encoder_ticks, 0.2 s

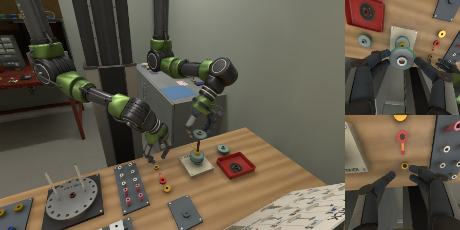R joints -42 -2 84 35 -57 119, 344 89 64, 0 0 -100, 0 -100 0, 29, tips 0 -24 146, 12 22 147, -12 22 147. L joints 17 -10 110 40 -105 88, 393 242 177, 0 1 -100, 9 -100 -1, 51, tips 0 34 145, 12 -33 147, -12 -34 147. Torso joints 830. Base. Camera 821 -75 561, -78 37 -51, 41 91 3
1568,2022,3000,2444,1394,3404,29,0,-24,146,12,22,147,-12,22,147,2236,1938,3301,2509,852,3050,51,0,34,145,12,-33,147,-12,-34,147,830,0,0,2048

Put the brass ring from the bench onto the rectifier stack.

1572,2018,2996,2447,1399,3395,29,0,-24,146,12,22,147,-12,23,147,2237,1939,3300,2511,852,3050,36,0,29,144,12,-29,146,-12,-29,146,830,0,0,2048
